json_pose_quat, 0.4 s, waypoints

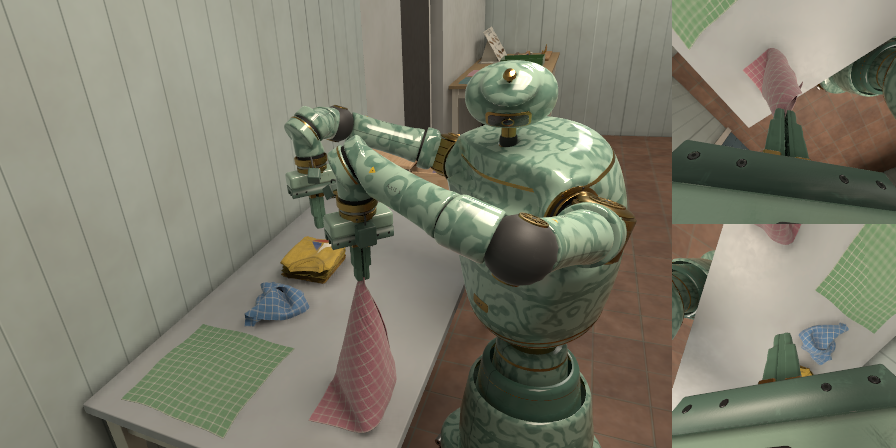R 496 -121 1085, 0 6 -100, 100 2 0, 0. L 489 121 1085, 0 -5 -100, -100 1 0, 2. Base. Camera 734 858 1558, -24 -87 -43, -95 31 -9
{"right": {"position": [0.496, -0.121, 1.085], "rotation": [0.021, -0.700, -0.714, -0.018], "gripper": 0.000}, "left": {"position": [0.489, 0.121, 1.085], "rotation": [0.016, 0.705, -0.709, 0.017], "gripper": 0.002}, "base": [0.000, 0.000, 0.000]}

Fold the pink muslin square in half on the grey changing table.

{"right": {"rotation": [0.021, -0.699, -0.714, -0.018], "gripper": 0.001}, "left": {"gripper": 0.005}}
